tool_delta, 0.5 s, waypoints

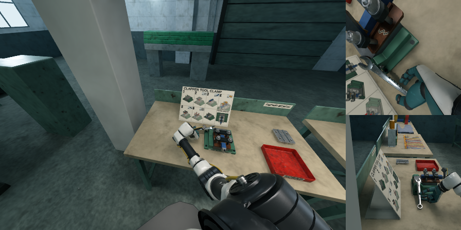R 178 670 607, 28 34 90, 29 86 -42, 32, tips 15 23 124, 24 70 126, 7 71 125, -10 40 66, -21 39 59. Base. Camera 1568, 0 65 76, 100 0 0

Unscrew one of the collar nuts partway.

R502495473501499500499t500500500i500501500m499500500r500500500l500500500 B500500500
